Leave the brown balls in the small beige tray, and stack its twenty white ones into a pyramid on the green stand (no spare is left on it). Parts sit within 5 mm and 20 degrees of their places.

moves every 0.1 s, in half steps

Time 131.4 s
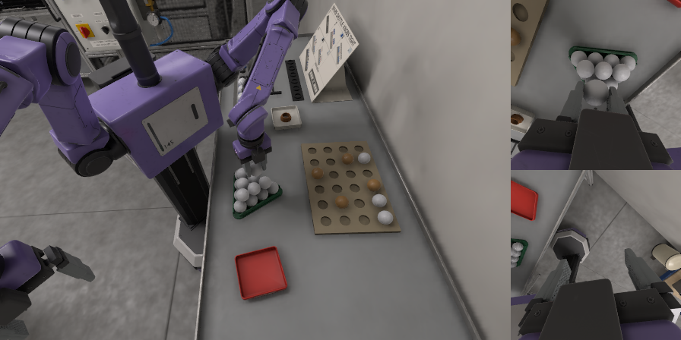C553 R413605270500600500433500426094e406548354 L487651365501600500411501454041e515566438

L449504479499484503500e474488461
hold
L492502497
hold
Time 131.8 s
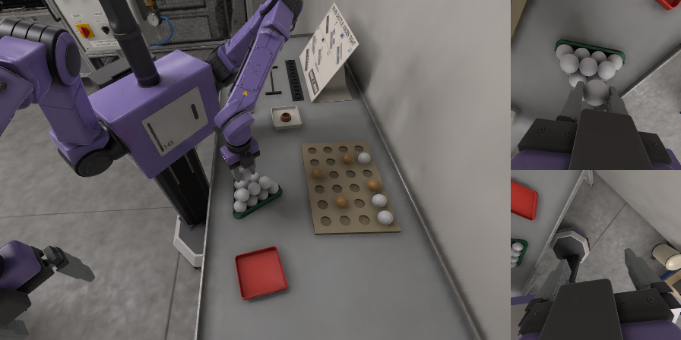C553 R413605270500600500433500426094e406548354 L481652362500600500415500448041e512565433

hold
hold
L497526499
L496552500
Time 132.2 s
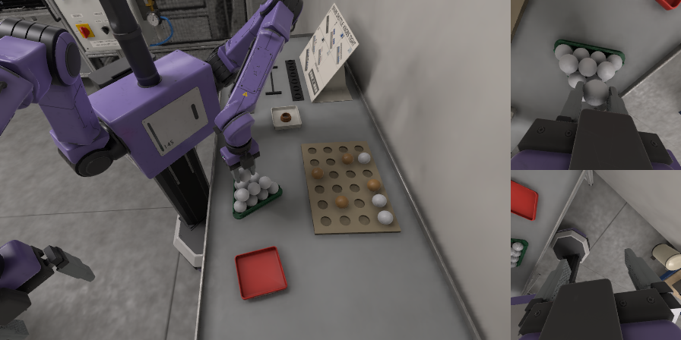C553 R413605270500600500433500426094e406548354 L480654362500600500415500448041e512565433

L496564502
L498556501e506518473
L500540500e507516482
L498524501
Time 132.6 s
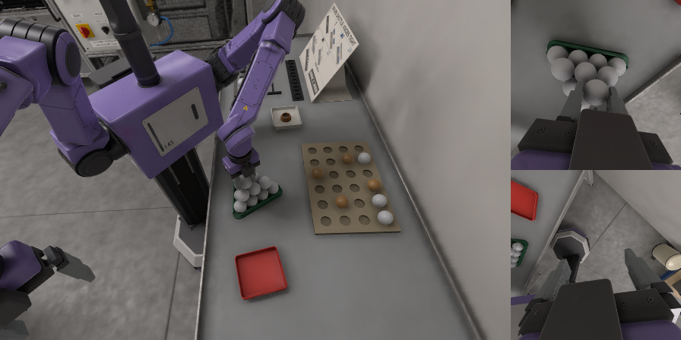C553 R413605270500600500433500426094e406548354 L480663362500600500415500448041e513567429

L498514501
L498506501500502500511
hold
hold
